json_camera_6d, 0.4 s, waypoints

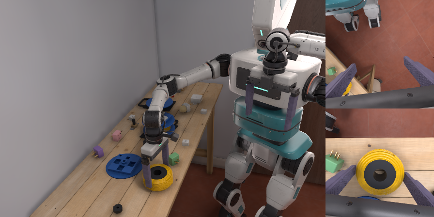R -21 266 1105, 6 88 47, -49 44 -76, 127. L 346 32 893, 6 88 47, 65 32 -69, 128. Base. Camera 794, -7 -88 -47
{"right": {"position": [-0.021, 0.266, 1.105], "rotation": [0.871, 0.182, -0.456, -0.488, 0.436, -0.756], "gripper": 0.127}, "left": {"position": [0.346, 0.032, 0.893], "rotation": [0.755, -0.351, 0.555, 0.653, 0.319, -0.687], "gripper": 0.128}, "base": [0.000, 0.000, 0.000]}

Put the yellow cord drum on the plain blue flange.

{"right": {"position": [-0.020, 0.276, 1.111], "rotation": [0.879, 0.174, -0.443, -0.472, 0.440, -0.764], "gripper": 0.126}, "left": {"position": [0.345, 0.032, 0.893], "rotation": [0.755, -0.351, 0.555, 0.653, 0.318, -0.687], "gripper": 0.128}, "base": [0.000, 0.000, 0.000]}
